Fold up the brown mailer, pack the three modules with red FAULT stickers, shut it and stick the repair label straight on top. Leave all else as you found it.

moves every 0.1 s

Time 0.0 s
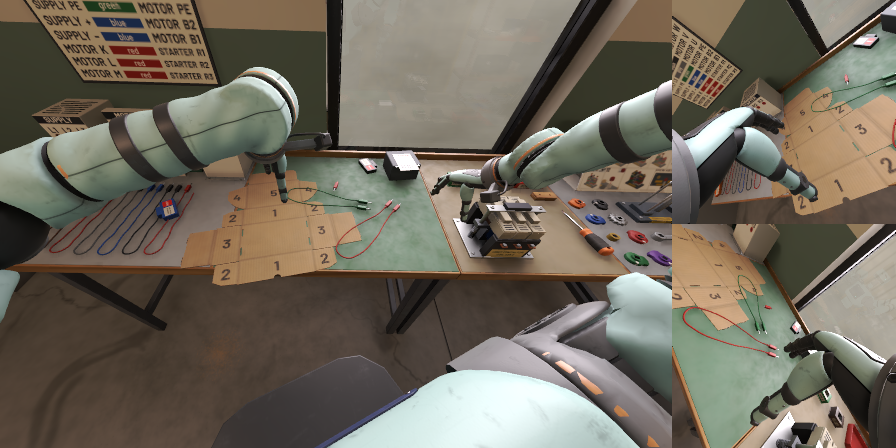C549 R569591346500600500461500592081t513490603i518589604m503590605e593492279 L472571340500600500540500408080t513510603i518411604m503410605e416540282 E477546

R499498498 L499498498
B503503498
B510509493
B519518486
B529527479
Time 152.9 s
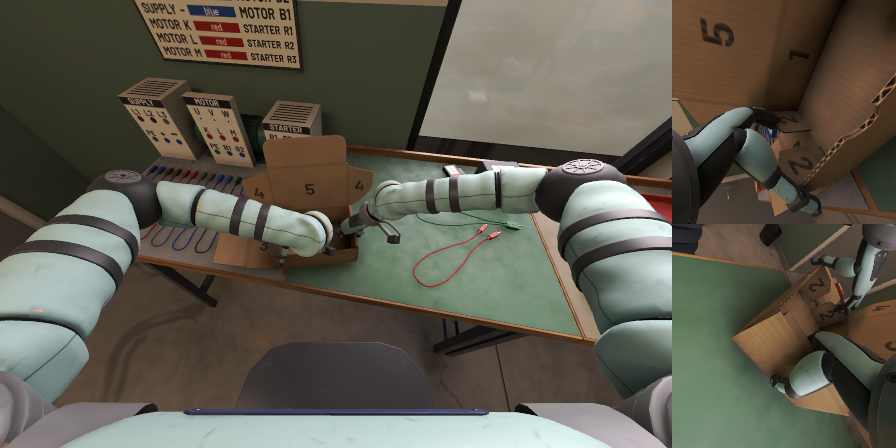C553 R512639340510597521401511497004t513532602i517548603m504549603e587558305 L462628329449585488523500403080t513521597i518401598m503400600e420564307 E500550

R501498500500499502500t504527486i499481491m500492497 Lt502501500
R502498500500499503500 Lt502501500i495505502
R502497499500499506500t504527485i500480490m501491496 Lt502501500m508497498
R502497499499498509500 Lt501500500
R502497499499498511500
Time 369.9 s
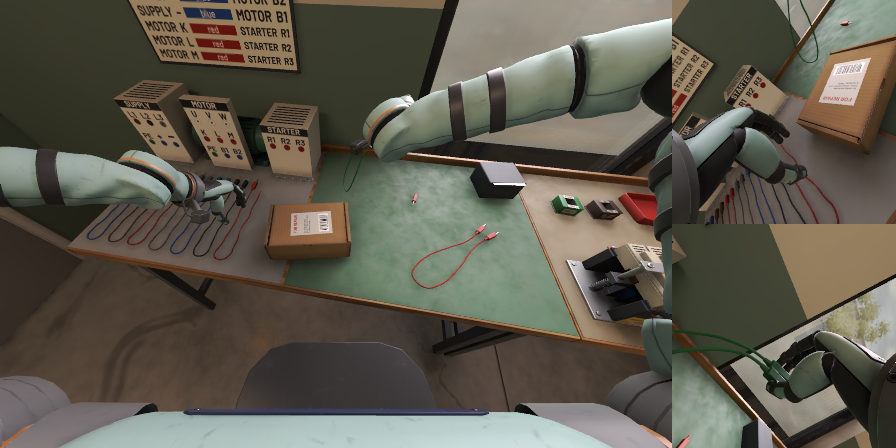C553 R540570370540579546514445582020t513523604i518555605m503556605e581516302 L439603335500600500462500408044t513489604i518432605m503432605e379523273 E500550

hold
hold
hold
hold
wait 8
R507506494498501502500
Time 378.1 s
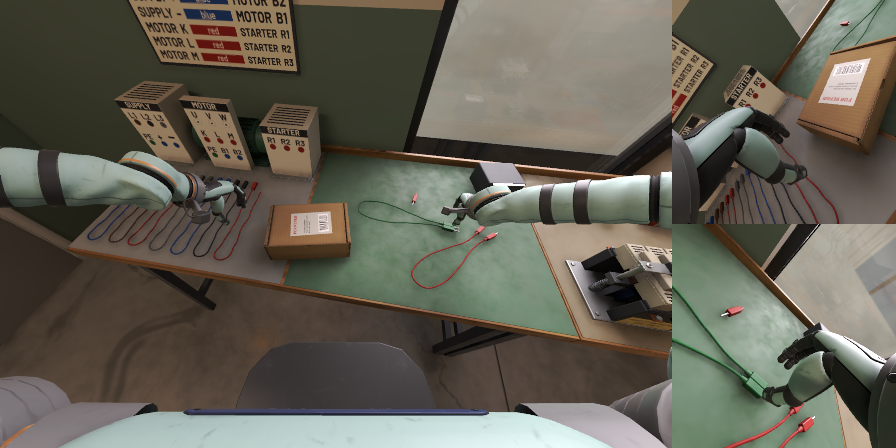C553 R589628353503600509536490593040t512513604i518565606m503566605e617539283 L439603335500600500462500408044t513489604i518432605m503432605e379523273 E500550

R501468483511497496500t500498500i500502500m500501500
R502466477514497496500
R503465473516497495500m500501500
R504469471516496495500i500501500
R504472473515496495500t500499500i500501500m500502500
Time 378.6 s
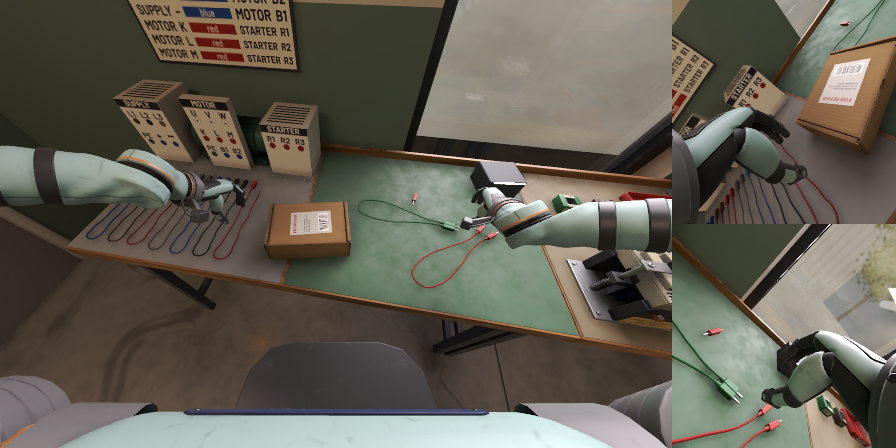C553 R591610341510593535528464589043t512511604i518567605m503567605e627533267 L439602335500600500462500408044t513489604i518432605m503432605e379523273 E500550

R503477477512497496500
R502482483510497497500
R501489490
hold
hold
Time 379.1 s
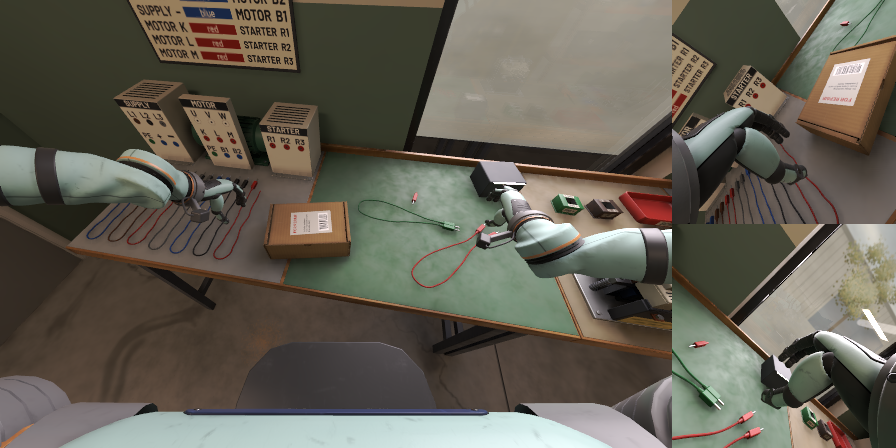C553 R592602335513587548522450584045t512511604i518568605m503568605e630532257 L439602335500600500462500408044t513489604i518432605m503432605e379523273 E500550

hold
hold
hold
hold
R500499498
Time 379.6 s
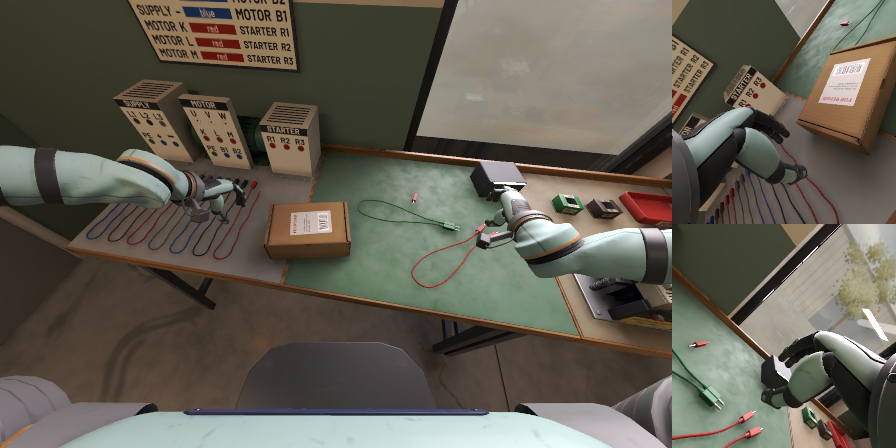C553 R592602335513587548523450584045t512511604i518568605m503568605e630532257 L439602335500600500462500408044t513489604i518432605m503432605e379523273 E500550

hold
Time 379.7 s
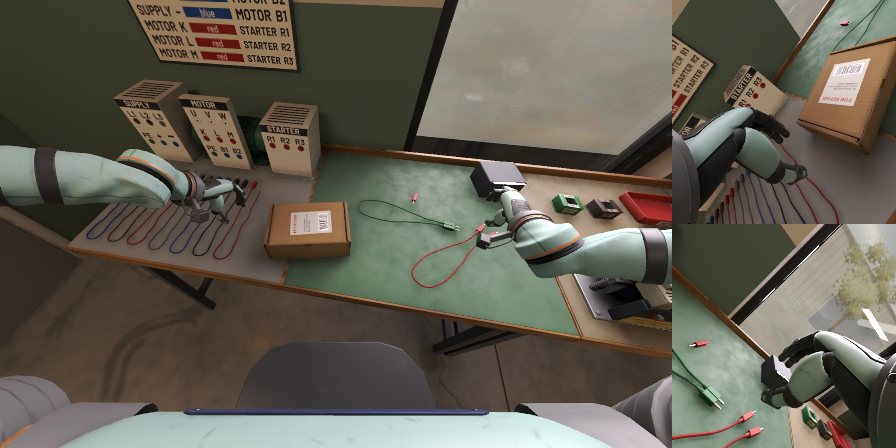C553 R592602334513587548523450584045t512511604i518568605m503568605e630532257 L439602335500600500462500408044t513489604i518432605m503432605e379523273 E500550

R500499499
hold
hold
hold
hold
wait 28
done
